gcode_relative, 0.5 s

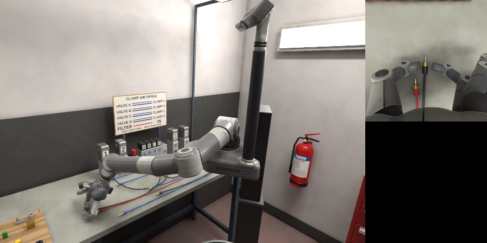R 665 410 10, 42 29 -86, 72 -68 12, 23, tips 0 -24 158, 30 125 157, 0 22 160, -30 125 157. Base. Camera -36 1106 720, 29 -92 -27, -95 -30 2

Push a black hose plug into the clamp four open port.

G91 G1 X0.2 Y0.7 Z-6.2 A0.0 B0.0 C0.0 S16.2
M100 (thumb) 0.0 3.6 0.1
M100 (middle) 0.0 -5.1 0.1
